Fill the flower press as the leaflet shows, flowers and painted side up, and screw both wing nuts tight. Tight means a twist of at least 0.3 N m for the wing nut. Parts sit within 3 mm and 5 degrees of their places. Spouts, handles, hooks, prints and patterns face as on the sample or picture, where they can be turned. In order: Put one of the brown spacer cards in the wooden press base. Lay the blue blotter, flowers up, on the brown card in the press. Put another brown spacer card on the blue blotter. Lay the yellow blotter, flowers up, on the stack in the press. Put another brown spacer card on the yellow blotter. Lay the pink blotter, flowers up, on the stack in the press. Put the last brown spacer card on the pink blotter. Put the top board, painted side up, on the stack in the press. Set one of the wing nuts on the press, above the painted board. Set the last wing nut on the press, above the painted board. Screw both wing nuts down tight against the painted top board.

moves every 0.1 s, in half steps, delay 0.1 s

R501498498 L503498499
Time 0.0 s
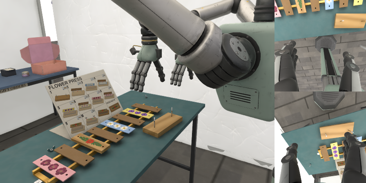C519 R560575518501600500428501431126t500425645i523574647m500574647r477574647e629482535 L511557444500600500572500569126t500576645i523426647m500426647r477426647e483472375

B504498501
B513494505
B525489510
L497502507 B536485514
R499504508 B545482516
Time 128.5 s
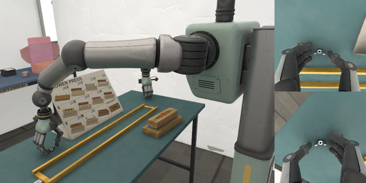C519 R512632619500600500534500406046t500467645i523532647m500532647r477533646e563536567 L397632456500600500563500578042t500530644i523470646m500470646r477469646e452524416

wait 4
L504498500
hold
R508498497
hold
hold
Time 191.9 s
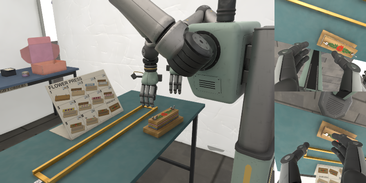C519 R552590528499600500473500404063t500459645i523540647m500540646r477539647e599493577 L513590481500600500541500591064t500542645i523460647m500460647r477460647e478470437

R517478522e533558524 L481476477
R510488513e513556520 L490486487
R505496504e500524506
hold
hold
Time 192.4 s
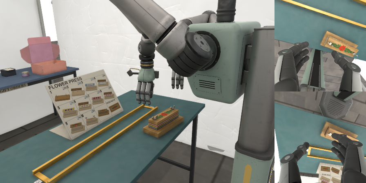C519 R555586532500600499473499404063t500459645i523540647m500540646r477539647e608500581 L510586478500600500541500591064t500542645i523460647m500460647r477460647e477467428

hold
hold
R501500498
hold
hold
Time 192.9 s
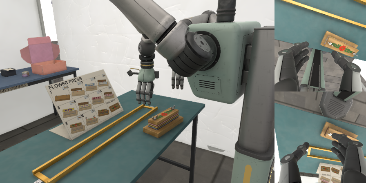C519 R555586532500600500473500404063t500459645i523540647m500540646r477539647e608500581 L510586478500600500541500591064t500542645i523460647m500460647r477460647e477467428

hold
hold
hold
hold
hold
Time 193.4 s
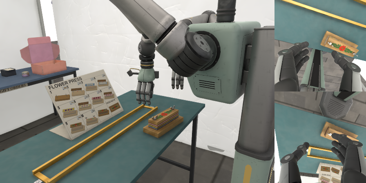C519 R555586532500600500473500404063t500459645i523540647m500540646r477539647e608500581 L510586478500600500541500591064t500542645i523460647m500460647r477460647e477467428

done
